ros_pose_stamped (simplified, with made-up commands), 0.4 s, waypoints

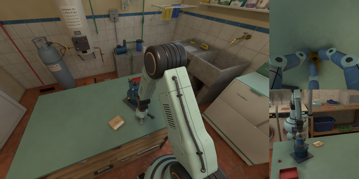R 392 -4 835, 0 0 -100, -10 99 0, 16, tips 0 -15 147, 14 8 147, -15 8 147. Base. Camera 44 182 1573, 66 -25 -71, -35 -94 0
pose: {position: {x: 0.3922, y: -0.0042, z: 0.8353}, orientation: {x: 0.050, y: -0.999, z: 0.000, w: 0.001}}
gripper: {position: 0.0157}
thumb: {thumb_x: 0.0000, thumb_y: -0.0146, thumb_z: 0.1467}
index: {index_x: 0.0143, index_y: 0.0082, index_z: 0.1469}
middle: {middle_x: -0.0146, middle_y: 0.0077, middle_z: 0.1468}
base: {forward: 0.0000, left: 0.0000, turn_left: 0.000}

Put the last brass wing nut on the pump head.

pose: {position: {x: 0.3922, y: -0.0042, z: 0.8467}, orientation: {x: 0.050, y: -0.999, z: 0.000, w: 0.001}}
gripper: {position: 0.0000}
thumb: {thumb_x: 0.0000, thumb_y: -0.0075, thumb_z: 0.1427}
index: {index_x: -0.0015, index_y: -0.0004, index_z: 0.1391}
middle: {middle_x: -0.0015, middle_y: 0.0021, middle_z: 0.1398}
base: {forward: -0.0008, left: 0.0001, turn_left: 0.000}
